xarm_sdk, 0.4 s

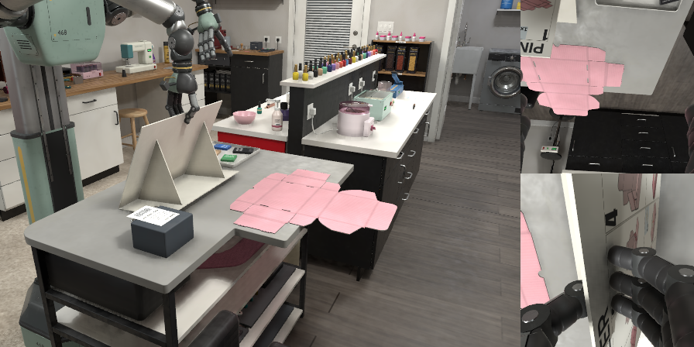R 581 -7 255, -1 0 -100, -100 -1 1, 0, tips 0 -9 144, 23 10 146, 0 9 146, -23 9 146. L 524 300 425, 38 0 -92, 0 100 0, 126, tips 0 76 145, 23 -74 147, 0 -74 147, -23 -74 147. Base. Camera 1394 -1099 588, -42 84 -36, 89 45 1
right.set_servo_cartesian([580.8, -7.2, 255.2, 179.6, -0.2, -89.2])
right.set_gripper_position(1)
right.move_thumb(0.0, -8.6, 143.8)
right.move_index(23.0, 9.5, 145.9)
right.move_middle(0.0, 9.2, 145.8)
right.move_ring(-23.0, 8.8, 146.0)
left.set_servo_cartesian([524.3, 299.8, 425.4, -179.8, 22.3, 179.8])
left.set_gripper_position(850)
left.move_thumb(0.0, 75.7, 144.9)
left.move_index(23.0, -74.1, 146.5)
left.move_middle(0.0, -74.1, 146.5)
left.move_ring(-23.0, -74.1, 146.5)
base.move(0.0, 0.0, 0.0)

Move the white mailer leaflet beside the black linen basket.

right.set_servo_cartesian([534.6, -7.3, 273.8, 179.8, -0.1, -89.2])
right.set_gripper_position(0)
right.move_thumb(0.0, 8.5, 134.7)
right.move_index(23.0, 0.1, 142.3)
right.move_middle(0.0, -0.1, 142.2)
right.move_ring(-23.0, -0.1, 142.6)
left.set_servo_cartesian([524.3, 299.9, 425.4, -179.8, 22.3, 179.8])
base.move(0.0, 0.1, 0.0)
